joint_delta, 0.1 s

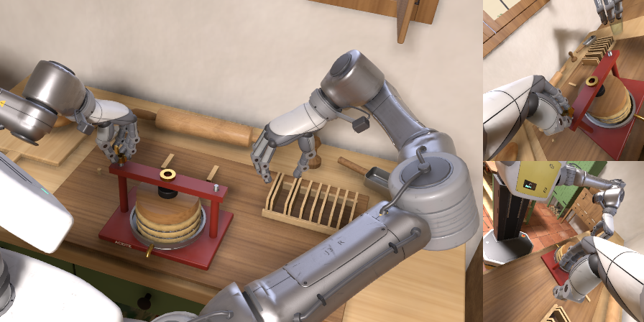R joints 103 66 -105 76 -27 83 81, 599 -223 223, 0 0 -100, -46 89 0, 44, tips 14 21 134, 25 81 136, 7 81 135, -11 82 132. L joints 103 71 -94 137 61 -56 76, 562 112 187, 5 -1 -100, -90 44 -5, 10, tips 16 -37 134, 26 -63 135, 6 -63 135, -11 -59 130. Torso joints 655. Base. Camera -257 -379 929, 75 21 -62, 33 -94 7

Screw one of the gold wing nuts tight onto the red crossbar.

R500500500500500500500501t500499500i500500500m500500500r500500500 L492499498502488500504490t500482494i497515494m500506497r500500500 B500500500
